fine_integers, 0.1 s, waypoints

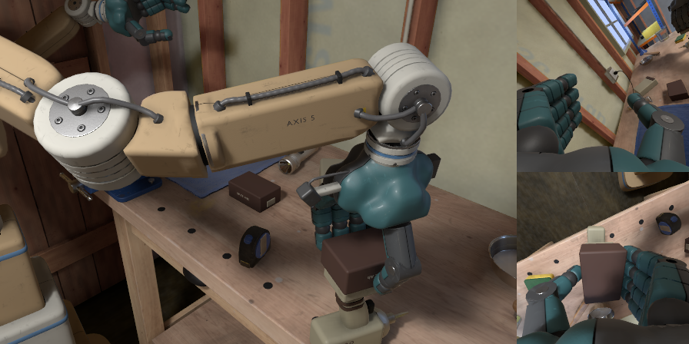R 484 -690 198, 9 14 -99, 24 96 16, 69, tips 0 -50 180, 43 44 184, 14 44 184, -14 44 184, -43 44 184. L 590 139 383, 63 -77 0, -59 -48 -65, 93, tips 0 61 181, 43 -57 184, 14 -57 184, -14 -57 184, -43 -57 184. Camera 73 -1015 621, 49 71 -50, 82 -57 -1
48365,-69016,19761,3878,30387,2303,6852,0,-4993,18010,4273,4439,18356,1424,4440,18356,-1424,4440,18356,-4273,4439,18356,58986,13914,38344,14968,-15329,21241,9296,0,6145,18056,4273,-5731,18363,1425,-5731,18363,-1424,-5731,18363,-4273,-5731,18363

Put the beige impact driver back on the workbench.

48378,-68939,19544,3907,30392,2199,5375,0,-2274,17502,4273,3311,18163,1424,3311,18163,-1424,3212,18163,-4273,3213,18163,58927,13936,38434,14965,-15435,21233,9271,0,6149,18060,4273,-5767,18359,1424,-5759,18366,-1424,-5759,18366,-4273,-5759,18366
